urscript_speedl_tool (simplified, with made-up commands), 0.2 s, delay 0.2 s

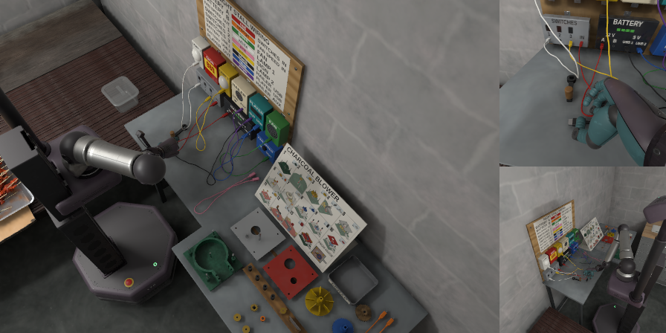R -341 1599 1027, -24 83 51, 86 -6 50, 11, tips 18 28 106, 17 66 108, 6 44 74, -10 40 66, -21 39 60. Base. Camera 1634, 1 87 50, 100 -1 0

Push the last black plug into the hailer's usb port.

speedl(in_tool([0.003, -0.001, 0.002, 0.00, 0.00, 0.00]), a=5)
rq_move(225)
set_thumb([0.000, 0.000, 0.000])
set_index([0.000, 0.000, 0.000])
set_middle([0.000, 0.000, 0.000])
set_ring([0.000, 0.000, 0.000])
set_little([0.000, 0.000, 0.000])
set_base([0.000, 0.000, 0.00])
